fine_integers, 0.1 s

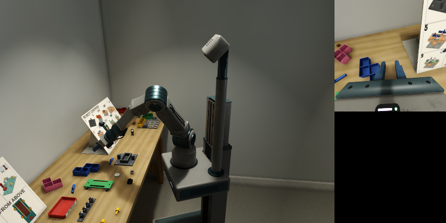R 556 -146 110, 65 -39 -66, -52 -85 -1, 26. Base. Camera 416 1083 771, -22 -91 -35, -97 24 -2
55554,-14591,11042,25748,-7335,11752,2588,0,0,0

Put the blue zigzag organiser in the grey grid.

57749,-9696,9934,26419,-6051,12050,2588,0,1,-1
